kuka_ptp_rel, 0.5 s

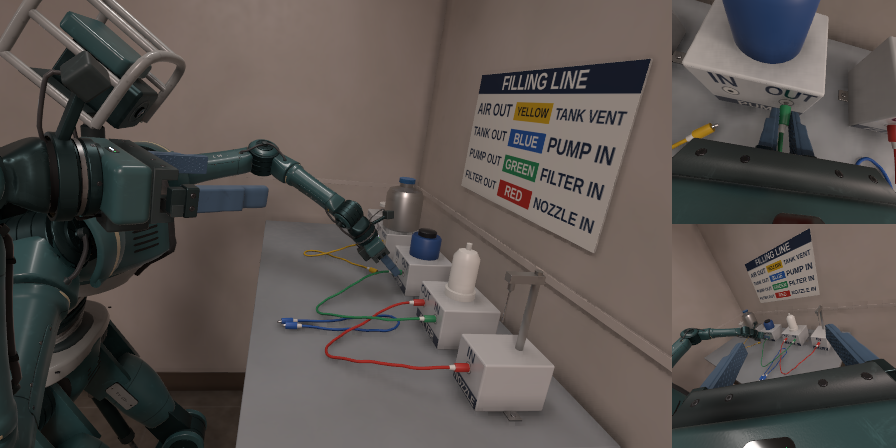R joints 20 55 61 126 -69 89 7, 299 -363 405, 80 60 -7, 59 -80 -8, 110. L joints 103 33 -123 77 -115 38 64, 693 225 63, 69 -1 -72, -1 -100 0, 15. Torso joints 355. Base. Camera 354 -797 495, 15 95 -29, 99 -13 10

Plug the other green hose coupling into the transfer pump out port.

R: PTP_REL {A1 -0.04, A2 0.00, A3 -0.22, A4 -0.06, A5 -0.12, A6 -0.12, A7 -0.10}
L: PTP_REL {A1 -1.11, A2 -1.64, A3 0.60, A4 -3.80, A5 2.50, A6 -0.68, A7 -3.00}
L: GRIP(0.2)
SET_base({forward -0.3, left 0.0, turn_left 0.02})
